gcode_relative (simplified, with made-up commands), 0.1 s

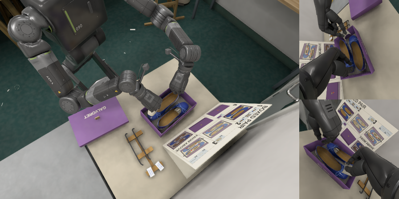R 527 -65 137, 2 18 -98, 100 5 3, 0, tips 15 37 124, 16 54 126, 6 44 68, -10 41 61, -21 40 55. L 567 75 135, 13 24 -96, -2 97 24, 0, tips 15 -37 124, 16 -56 126, 6 -43 74, -10 -40 66, -21 -39 59. Base. Camera 688 -354 902, -24 35 -91, 81 59 1

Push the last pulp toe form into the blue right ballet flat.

T1 G91 G1 X5.2 Y18.5 Z-2.6 A0.1 B0.0 C-5.0 S0.0
T2 G91 G1 X-0.5 Y1.5 Z-7.6 A-1.1 B-2.1 C-5.2 S0.0
